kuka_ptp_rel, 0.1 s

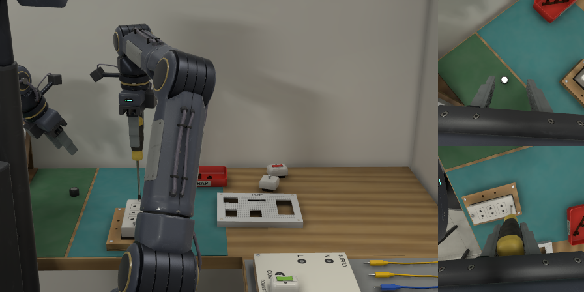R joints -34 38 7 64 -19 92 121, 465 24 202, 0 0 -100, 98 19 0, 29. L joints 57 15 64 103 153 -43 -14, 509 239 143, 49 -25 -84, -45 -89 0, 50. Torso joints 394. Base. Camera -839 -609 726, 89 30 -35, 32 -95 0

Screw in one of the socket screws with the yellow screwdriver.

R: PTP_REL {A1 -0.98, A2 -0.08, A3 -2.00, A4 0.02, A5 1.21, A6 -0.30, A7 8.43}
R: GRIP(0.0)
